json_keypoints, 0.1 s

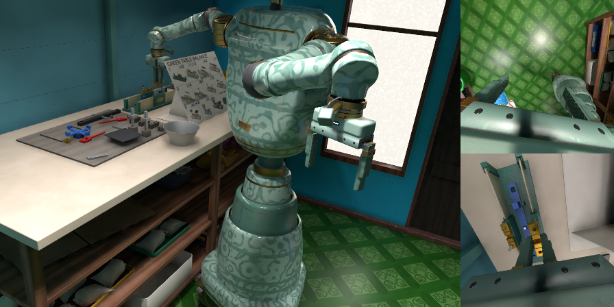R 65 -737 131, -2 0 -100, -38 92 1, 17. L 410 554 269, 0 0 -100, 0 -100 0, 110. Base. Camera 1045 972 603, -60 -70 -39, -77 63 7
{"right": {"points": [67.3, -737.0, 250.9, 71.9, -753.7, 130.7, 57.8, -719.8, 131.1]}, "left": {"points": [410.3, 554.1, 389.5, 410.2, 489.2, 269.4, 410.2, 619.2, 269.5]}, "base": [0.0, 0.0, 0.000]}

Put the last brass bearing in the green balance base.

{"right": {"points": [65.2, -736.8, 248.5, 68.0, -746.4, 128.5, 60.1, -728.0, 128.6]}, "left": {"points": [410.4, 554.3, 389.4, 410.4, 489.3, 269.3, 410.3, 619.3, 269.4]}}
